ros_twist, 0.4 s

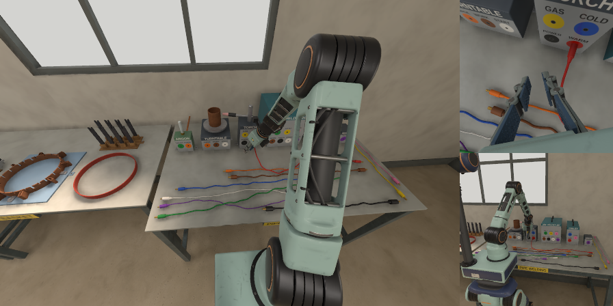R 598 -17 888, 36 22 -90, 53 -85 0, 26. Base. Head -4 46. Camera 0 129 1481, 69 -5 -72, -7 -100 0

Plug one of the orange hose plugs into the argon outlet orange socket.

twist: {linear: {x: -0.084, y: 0.128, z: -0.028}, angular: {x: 0.00, y: 0.01, z: 1.25}}
gripper: {position: 0.026}
cmd_vel: {linear: {x: 0.000, y: 0.000}, angular: {z: 0.000}}
head: {pan: 0.00, tilt: 0.00}
